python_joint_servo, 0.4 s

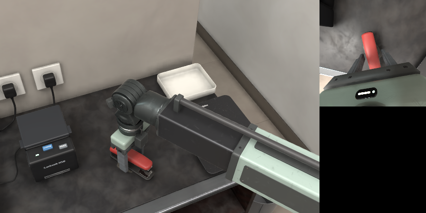R joints 57 160 0 -90 3, 424 -569 830, 0 0 -100, -87 -50 0, 60. Torso joints 586. Camera 633 20 1737, -30 -61 -74, -91 41 3
arm.servo_j([0.991, 0.160, 0.002, -1.568, 0.057])
arm.gripper.move(0.060)
torso.move(0.586)

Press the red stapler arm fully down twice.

torso.move(0.629)
